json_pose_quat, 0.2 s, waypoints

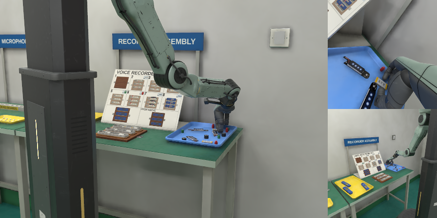R 708 107 1, 4 4 -100, 68 73 6, 13, tips 22 33 128, 23 79 131, 8 52 89, -13 48 80. Base. Camera -462 -854 399, 64 75 -19, 76 -65 1
{"arm": {"position": [0.708, 0.107, 0.001], "rotation": [0.010, 0.366, 0.930, 0.027], "gripper": 0.013, "thumb": [0.022, 0.033, 0.128], "index": [0.023, 0.079, 0.131], "middle": [0.008, 0.052, 0.089], "ring": [-0.013, 0.048, 0.080]}, "base": [0.000, 0.000, 0.000]}

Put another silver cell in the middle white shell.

{"arm": {"position": [0.707, 0.107, -0.001], "rotation": [0.010, 0.365, 0.931, 0.027], "gripper": 0.014, "thumb": [0.022, 0.033, 0.129], "middle": [0.008, 0.052, 0.090]}}
